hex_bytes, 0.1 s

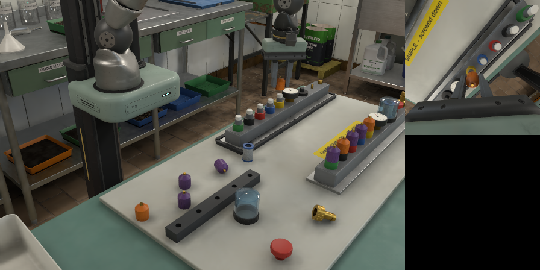R 218 408 1054, 0 100 0, -100 0 -6, 26. Camera 542, 0 48 88, 100 0 0

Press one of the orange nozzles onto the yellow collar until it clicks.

7F77FD840800800800FFF
